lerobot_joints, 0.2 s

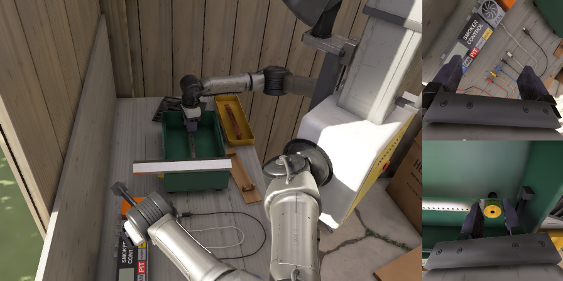R joints 71 11 -79 72 -110 91 -3, 584 -7 87, 0 1 -100, 89 -45 -1, 35. L joints 64 129 -74 137 -70 50 -6, 240 483 249, 40 -23 -89, -20 -97 16, 94. Torso joints 323. Base. Camera -161 768 965, 47 -58 -66, -74 -67 6
{"right_j1.pos": 71.0, "right_j2.pos": 10.8, "right_j3.pos": -79.1, "right_j4.pos": 72.5, "right_j5.pos": -109.6, "right_j6.pos": 90.7, "right_j7.pos": -3.2, "right_grip.pos": 37, "left_j1.pos": 64.0, "left_j2.pos": 128.8, "left_j3.pos": -73.9, "left_j4.pos": 137.2, "left_j5.pos": -70.4, "left_j6.pos": 49.8, "left_j7.pos": -5.6, "left_grip.pos": 100, "t1.pos": 323.1, "forward.pos": 0.0, "left.pos": 0.0, "turn_left.pos": 0.0}

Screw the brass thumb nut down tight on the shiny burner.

{"right_j1.pos": 72.6, "right_j2.pos": 10.9, "right_j3.pos": -81.9, "right_j4.pos": 72.3, "right_j5.pos": -107.3, "right_j6.pos": 89.1, "right_j7.pos": -30.2, "right_grip.pos": 37, "left_j1.pos": 64.0, "left_j2.pos": 128.8, "left_j3.pos": -73.9, "left_j4.pos": 137.2, "left_j5.pos": -70.4, "left_j6.pos": 49.8, "left_j7.pos": -5.6, "left_grip.pos": 100, "t1.pos": 323.1, "forward.pos": 0.0, "left.pos": 0.0, "turn_left.pos": 0.0}
